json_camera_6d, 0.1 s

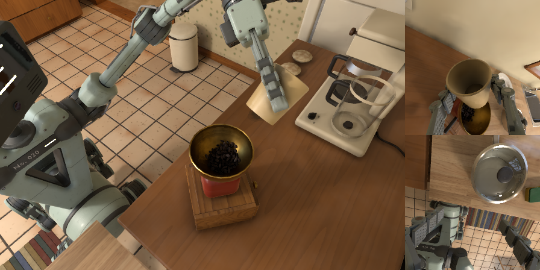R -357 242 356, 2 60 80, -63 63 -46, 116. L 127 -60 431, 36 93 3, -28 14 -95, 63. Camera 1537, -2 -60 -80
{"right": {"position": [-0.357, 0.242, 0.356], "rotation": [0.780, 0.491, -0.389, -0.626, 0.632, -0.457], "gripper": 0.116}, "left": {"position": [0.127, -0.060, 0.431], "rotation": [0.890, -0.330, -0.314, -0.284, 0.137, -0.949], "gripper": 0.063}}

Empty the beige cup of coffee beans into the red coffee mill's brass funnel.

{"right": {"position": [-0.357, 0.242, 0.356], "rotation": [0.779, 0.491, -0.389, -0.626, 0.632, -0.456], "gripper": 0.116}, "left": {"position": [0.176, -0.079, 0.446], "rotation": [0.830, -0.373, -0.415, -0.353, 0.226, -0.908], "gripper": 0.049}}
